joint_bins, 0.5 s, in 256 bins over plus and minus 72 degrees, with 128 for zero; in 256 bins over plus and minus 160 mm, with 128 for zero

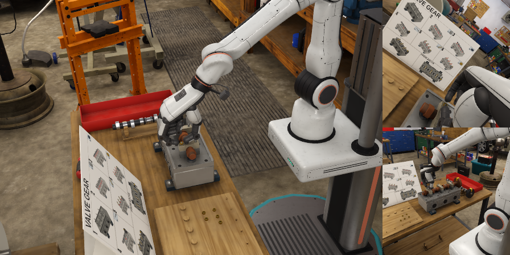R joints -10 -7 126 -20 30 12, 562 85 151, -1 0 -100, 100 0 -1, 3, tips 25 49 155, 25 84 157, 9 62 103, -14 57 94, -31 56 83. Torso joints 472. Base. Camera 758 1172 958, -17 -81 -56, -97 24 -5

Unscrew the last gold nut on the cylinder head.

112 135 121 73 165 210 5 128 128 128 128 128 128 128 128 129 128 128 128 128 127 128 128 128 128 128
